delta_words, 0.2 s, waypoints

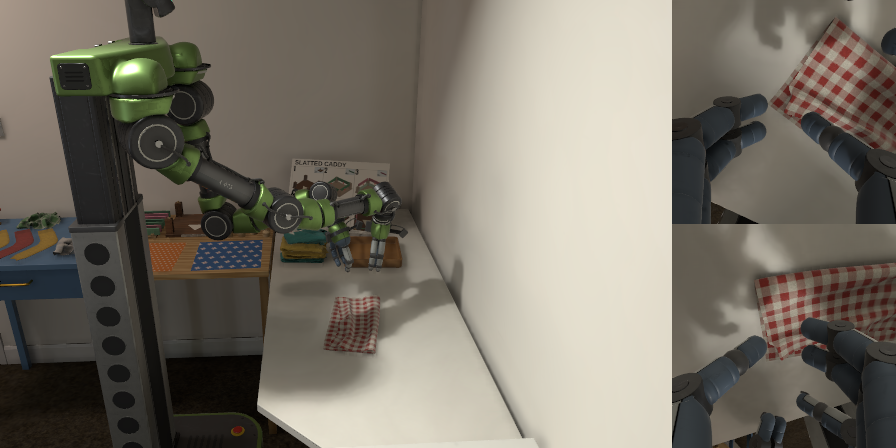R 118 779 1557, -13 98 -16, -9 -17 -98, 26, tips 0 -22 146, 12 21 147, -12 21 147. L 22 783 1566, 15 98 16, 43 8 -90, 25, tips 0 22 146, 12 -21 146, -12 -21 146. Base. Camera 914, 0 38 92, 100 0 0

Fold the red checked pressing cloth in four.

R down 13 tipaway 0 open 1t500501500i500500500m500500500 L down 12 open 1t500500500i500501500m500501500 B500500500
